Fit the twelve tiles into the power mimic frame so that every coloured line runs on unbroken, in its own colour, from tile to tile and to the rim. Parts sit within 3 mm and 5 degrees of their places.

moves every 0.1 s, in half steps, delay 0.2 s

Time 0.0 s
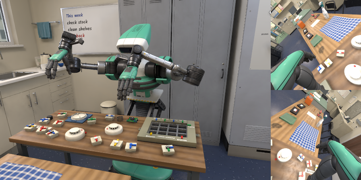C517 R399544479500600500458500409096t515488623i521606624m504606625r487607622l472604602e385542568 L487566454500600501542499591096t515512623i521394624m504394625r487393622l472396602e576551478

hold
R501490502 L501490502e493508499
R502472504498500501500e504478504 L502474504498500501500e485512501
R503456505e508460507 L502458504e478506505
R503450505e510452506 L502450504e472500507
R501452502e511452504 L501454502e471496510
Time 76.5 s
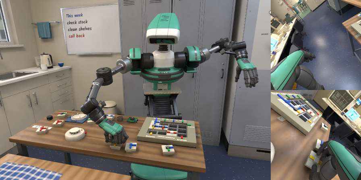C517 R475620428503600499597497477018t517524606i517570608m507543575r490541566l479539560e451554512 L649566491500600501499499600096t515512623i521394624m504394625r487393622l472396602e668517598

R500504500t501505500i501495500
hold
R500502500i501495500
Ri500495501
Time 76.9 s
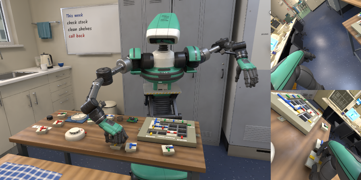C517 R475620428502600499597498477014t517526606i517567608m507543575r490541566l479539560e451554512 L649566491500600501499499600096t515512623i521394624m504394625r487393622l472396602e668517598

hold
R500502500t500502501i500495500
Rt500503500i501495500
Rt500503500i501495500
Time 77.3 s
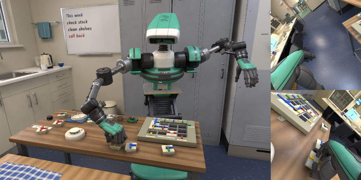C517 R475620428503600499597497477008t518529606i518561608m507543575r490541566l479539560e451554512 L649566491500600501499499600096t515512623i521394624m504394625r487393622l472396602e668517598

Rt500501500i500499500
Rt500501499i500498499m500500499l500500499
Rt500504498i500496497m500500497r500500497l500500498
Rt500505498i501494497l501500497
Rm500500497r500500497
R500500500m500500497r500500497l501501498
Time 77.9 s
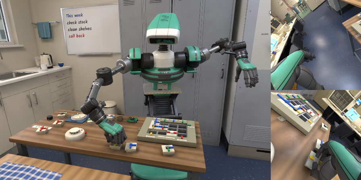C517 R475620428503600499597497477005t518532606i518559608m507543574r490541565l478539559e451554511 L649566491500600501499499600096t515512623i521394624m504394625r487393622l472396602e668517598

R500490500m500500497r500500497l501500498
R500474500m500500497r500500497l500500498
R502452501e483474507
R510440506m500500497r500501497l500500498e478468510
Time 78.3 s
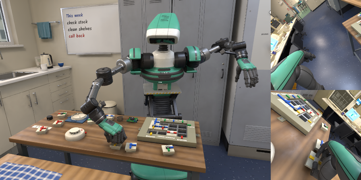C517 R475619428503600499597497477004t518533606i518559608m507544570r490540561l479540556e450554512 L649566491500600501499499600096t515512623i521394624m504394625r487393622l472396602e668517598

R529446517e472472518
R551460528m500500497r500501497l500501498e469480525
R570478537500502500500e470486527
R584494543m500501498r499501498l500501499e475492523
